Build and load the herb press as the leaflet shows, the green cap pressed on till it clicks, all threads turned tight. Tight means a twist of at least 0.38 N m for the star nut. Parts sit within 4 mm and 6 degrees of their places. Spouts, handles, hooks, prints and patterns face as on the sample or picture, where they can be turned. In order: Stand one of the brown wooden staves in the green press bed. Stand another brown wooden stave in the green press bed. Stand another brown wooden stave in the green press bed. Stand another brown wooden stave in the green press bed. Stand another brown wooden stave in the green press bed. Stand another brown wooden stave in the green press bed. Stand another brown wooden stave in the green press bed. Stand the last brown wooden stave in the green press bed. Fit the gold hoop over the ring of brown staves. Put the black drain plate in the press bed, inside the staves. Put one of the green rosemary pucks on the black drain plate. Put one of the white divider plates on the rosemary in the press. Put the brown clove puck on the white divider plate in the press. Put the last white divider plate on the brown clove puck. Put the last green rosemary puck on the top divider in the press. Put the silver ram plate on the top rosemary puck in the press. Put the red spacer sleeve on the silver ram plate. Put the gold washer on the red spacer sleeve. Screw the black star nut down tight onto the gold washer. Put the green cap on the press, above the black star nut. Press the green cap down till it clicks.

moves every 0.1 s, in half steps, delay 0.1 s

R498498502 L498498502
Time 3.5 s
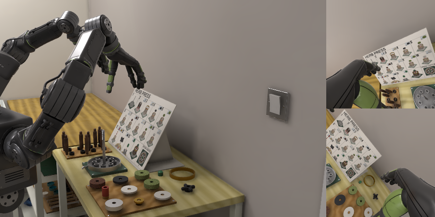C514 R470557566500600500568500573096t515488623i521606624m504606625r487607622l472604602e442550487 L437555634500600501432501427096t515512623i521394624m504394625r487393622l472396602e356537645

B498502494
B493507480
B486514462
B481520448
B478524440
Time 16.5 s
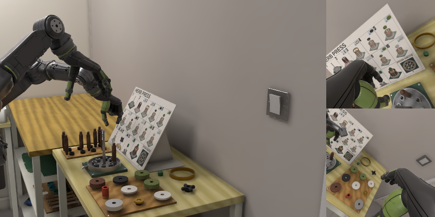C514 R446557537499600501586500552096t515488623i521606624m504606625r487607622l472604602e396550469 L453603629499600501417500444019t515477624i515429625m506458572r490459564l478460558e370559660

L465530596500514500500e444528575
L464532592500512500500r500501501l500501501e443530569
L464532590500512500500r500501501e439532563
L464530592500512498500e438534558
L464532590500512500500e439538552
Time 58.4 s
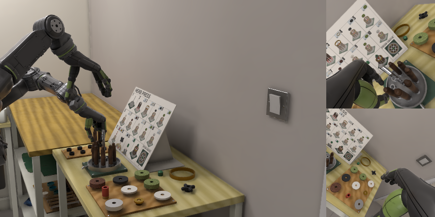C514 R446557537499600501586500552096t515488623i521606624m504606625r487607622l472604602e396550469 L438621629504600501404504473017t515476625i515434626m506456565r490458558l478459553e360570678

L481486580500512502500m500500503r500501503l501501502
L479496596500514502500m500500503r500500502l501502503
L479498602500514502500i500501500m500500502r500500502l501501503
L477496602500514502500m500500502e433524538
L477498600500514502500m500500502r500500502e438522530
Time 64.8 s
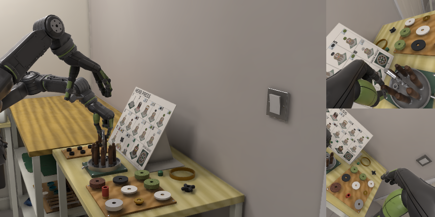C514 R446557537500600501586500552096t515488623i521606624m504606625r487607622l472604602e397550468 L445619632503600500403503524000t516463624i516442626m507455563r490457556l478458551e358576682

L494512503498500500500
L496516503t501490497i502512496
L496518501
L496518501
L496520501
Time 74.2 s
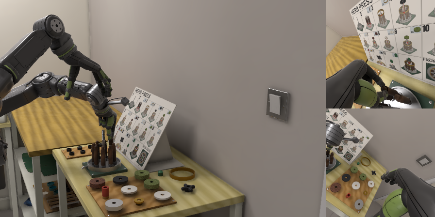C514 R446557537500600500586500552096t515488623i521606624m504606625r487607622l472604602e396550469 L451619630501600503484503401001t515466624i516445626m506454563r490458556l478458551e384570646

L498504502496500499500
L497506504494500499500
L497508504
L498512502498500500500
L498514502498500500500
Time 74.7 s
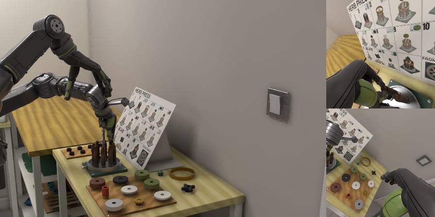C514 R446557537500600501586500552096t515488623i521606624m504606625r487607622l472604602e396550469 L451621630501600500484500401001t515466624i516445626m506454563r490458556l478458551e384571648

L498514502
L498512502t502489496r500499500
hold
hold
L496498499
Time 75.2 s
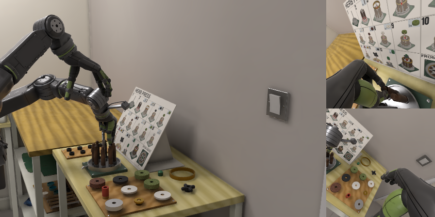C514 R446557537499600501586500552096t515488623i521606624m504606625r487607622l472604602e396550469 L452624630501600499484499401001t515466624i516445626m506454563r490457556l478458551e384573649

hold
hold
R498498500 L498498502
R501498494502502500500
R506498487506504501500
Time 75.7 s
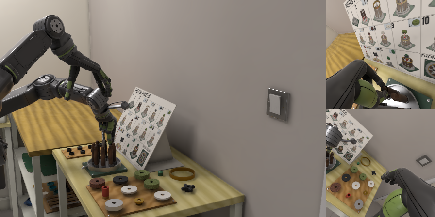C514 R446557537499600501586500552096t515488623i521606624m504606625r487607622l472604602e396550469 L451624630501600499484499401002t515466624i516445626m506454563r490457556l478458551e384573649

R511500477508506501500e496516483
R514502472510506501500e494518481
R519504466512508502500e495526477
R523508461514508502500e497534475
R526512455516510504500e499540474
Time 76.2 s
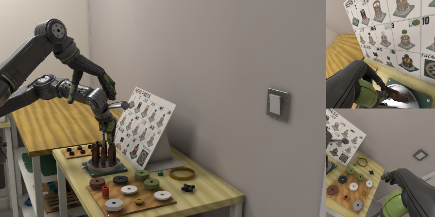C514 R450559530498599510589497546096t515488623i521606624m504606625r487607622l472604602e396555464 L451624630501600499484499401001t515466624i516445626m506454563r490457556l478458551e384573649

R529518451518510504500e502544472
R533524450519510507500e504550472
R536530452519508507500e507554475
R538538457521508507500e511558477
R541544463521508509500e515562480
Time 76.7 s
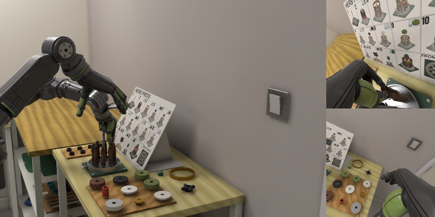C514 R460565518494596528592495538096t515488623i521606624m504606625r487607622l472604602e396567457 L451624630501600499484499401002t515466624i516445626m506454563r490457556l478458551e384573649

R544552471521504509500e522564485
R545556482521502509500
R547560496519500511500
R547562510517498510500e542562505
R547564524515496510500e547556512
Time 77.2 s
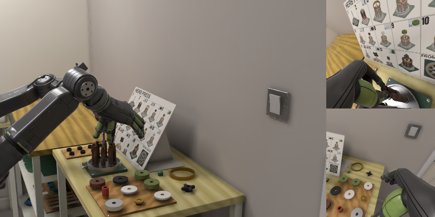C514 R472580514486587547593496535096t515488623i521606624m504606625r487607622l472604602e403584454 L451624630501600499484499401002t515466624i516445626m506454563r490457556l478458551e384573649

R545562542513492510500e550552517
R543558556509490507500e553542525
R540552568505488505500e554534531
R534548577503486504500e556526538 Le503500494
R529538586500484502500e557514544 Le503502496
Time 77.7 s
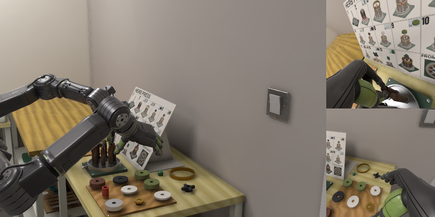C514 R484596528474581553590500544096t515488623i521606624m504606625r487607622l472604602e417597460 L451624630501600499484499401001t515466624i516445626m506454563r490457556l478458551e384573649

R524528592496484499500e556502548 Le503502496
R520524593492484497500e552492549 Le503502496
R516518593489486494500e548484551 Le503502496
R511510588487486492500e544476552
R507506582485486490500e536468549
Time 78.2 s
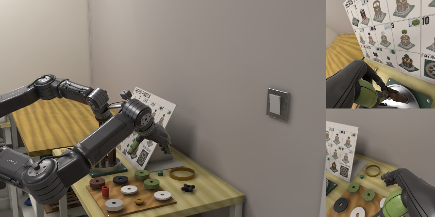C514 R490603553469585542582502557096t515488623i521606624m504606625r487607622l472604602e432597473 L452624630501600499484499401001t515466624i516445626m506454563r490457556l478458551e384573649

R507500573483488488500e532464549
R506494565482490486500e528460548
R505492557480492483500e522456545
R506490547480494483500e513452540
R507484539480496483500e507450537
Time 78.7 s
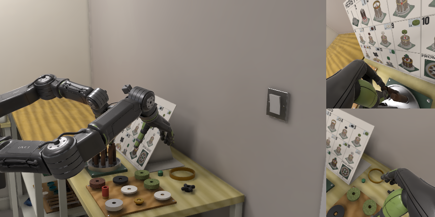C514 R493603570476594524576502565096t515488623i521606624m504606625r487607622l472604602e440587486 L451624630501600499484499401001t515466624i516445626m506454563r490457556l478458551e384573649

R506480531482496484500e506454535
R507480523484498484500e500456528
R508482517484498484500e497458524
R509480511486500484500e495462522
R507480509488500486500e496472518
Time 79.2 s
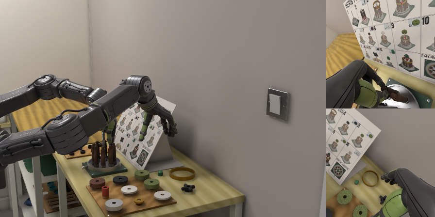C514 R496599576491599508575502566096t515488623i521606624m504606625r487607622l472604602e441574495 L451624630501600499484499401001t515466624i516445626m506454563r490457556l478458551e384573649

R505482505489500489500e496476516
R504486503491500491500e494478511
R502488502495502493500e495484507
hold
hold
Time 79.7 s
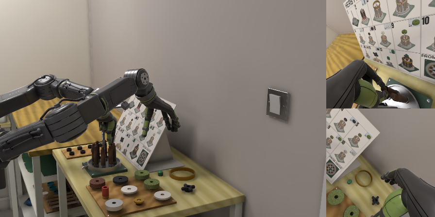C514 R498596576499600501576500565096t515488623i521606624m504606625r487607622l472604602e439568498 L451624630501600499484499401001t515466624i516445626m506454563r490457556l478458551e384573649

hold
R498496500
hold
Rt500498499i500503498m500501499
R496498501t500491496i500511495m500507497r500504498l500501499
Rt500483491i500517491m500513492r500509495l499507495
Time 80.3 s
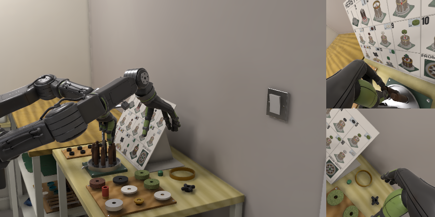C514 R499596576499600501576500565096t515487623i521606624m504606625r487607622l472604602e439567499 L451624630501600499484499401001t515466624i516445626m506454563r490457556l478458551e384573649

Rt500481486i500521485m500520486r500518488l499511492
Rt500485488i500516488m500514489r500519486l498518484
Rt499492492i500510490m500511491
Ri500504495r500507494
hold
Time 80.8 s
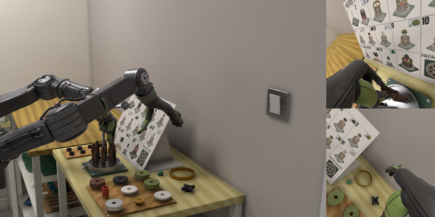C514 R498596576499600501576500565096t515465608i521629609m504627611r487628607l471619591e439567499 L451624630501600499484499401001t515466624i516445626m506454563r490457556l478458551e384573649

Rt501502502i500494504m500496503r500496503l500499501 Lt501490497i502510496
R501504506t501510508i500489509m500489509r500489509l501496504 Lt500496499i501504499
R507514511i500497502m500498501r500494505l501500500 Lt500501500i500499500
R515534524498504498500t500500501i500498501m500498501l500499501 Lt500503500i499497500
R526554536498506498500t500500501i500496503m500496503r500497502 Lt500505500i499496500
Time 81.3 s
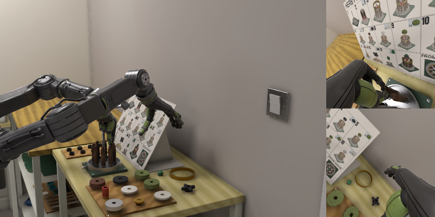C514 R499597577499600501576500565096t515472613i521622614m504623614r487622612l472616593e440568500 L451624630501600499484499401003t515467624i516444626m506454563r490457556l478458551e384573649

R534568547498508498500i500497503m500496504 L498488502t500508500i499490499m500502503r500502503l500501503
R540576550500508498500t500503502i500496504m500496504 L498474500t500504500m500501503r500503504
R540578552500508498500t500504502i500498502m500498502 L496446499t500501500i499495500m500500505r500500505l501502506
R538578551500508498500t500508504i500494503m500496501 L494424501500502500500t500498500m500500504r500501503l500501503e490462487
R538576551500508498500t500501500i500499500m500499500 L482420512500514500500m500502505l500500503e473452509
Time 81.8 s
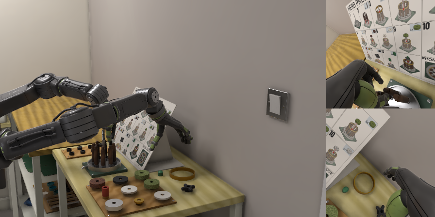C514 R509616590500600500580500560096t515473615i521619617m504620618r487619614l472616593e446573512 L452618630501600499484499401014t515474624i515434625m506456566r490459560l478460554e384571648

R540578552500510498500t500500499i500501499 L466432526500528500500m500502505r500500502l500500502e453444536
R538574549501510496500t500498499 L457454537500534500500r500500502e442454557
R532566545501508496500 L453472538500538500500r500500502
R522550531 L453484534500538500500m500499502r500500502l500500501
R512534518500502498500 L455490534500538500500r500500502
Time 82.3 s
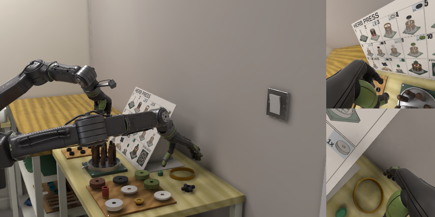C514 R520637603501600500585499553096t515476616i521618617m504618618r487619614l472616593e450584531 L443604636501600499461500408011t515472624i515434626m506458572r490460563l478460558e371559659

R505514507500502498500 L455490534500538500500r500500502
R500502500 L453490534500538500500l501501501
L453490534500538500500
L455492534500540500500
L455492534500540500500
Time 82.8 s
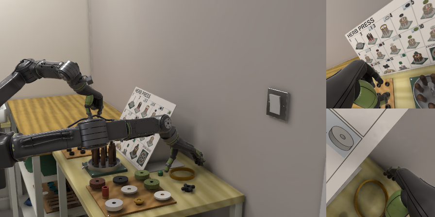C514 R522642605501600500585499552096t515475616i521618617m504619618r487619614l472616593e450587535 L432602645500600500431500428011t515472624i515434626m507457574r490460566l479461559e355561676

L455492536500538500500
L455492534500538500500
L453492534500538500500
L453490534500538500500
L455490534500538500500
